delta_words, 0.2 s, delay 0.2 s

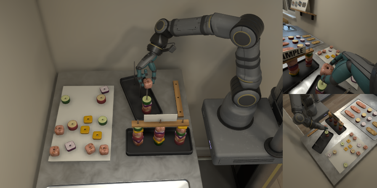R 32 872 834, 16 87 -47, -94 0 -33, 17, tips 13 18 104, 13 59 105, 5 37 53. Base. Camera 1055, 1 75 66, 100 -1 0

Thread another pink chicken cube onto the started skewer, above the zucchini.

R down 8 near 1 close 15t501513497i502487497m500500500 B500500500
